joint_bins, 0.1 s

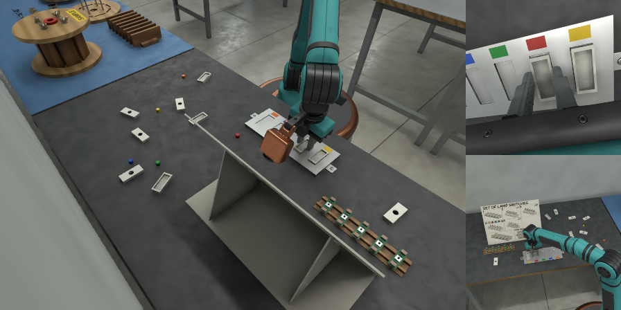R joints -48 11 101 1 77 39, 497 485 30, -12 -10 -99, -15 99 -9, 25. Base. Camera 987 883 636, -35 -57 -74, -84 54 -1

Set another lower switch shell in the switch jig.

130 128 129 132 127 125 39 128 128 128
